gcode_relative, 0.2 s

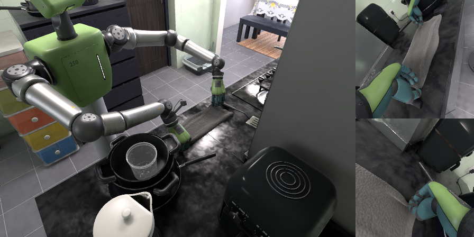R 558 92 882, 0 0 -100, 98 -19 0, 0, tips 16 35 124, 22 49 125, 7 49 126, -13 47 122, -28 49 110. L 516 462 885, 1 0 -100, -54 84 -1, 21, tips 15 -29 124, 21 -65 125, 4 -65 125, -13 -64 122, -28 -67 109. Camera 917 -414 1659, -44 58 -69, 81 59 -3

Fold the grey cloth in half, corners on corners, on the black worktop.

T1 G91 G1 X0.0 Y0.0 Z0.0 A0.0 B0.0 C0.0 S0.1
T2 G91 G1 X0.0 Y0.0 Z9.1 A0.0 B0.0 C0.0 S20.4
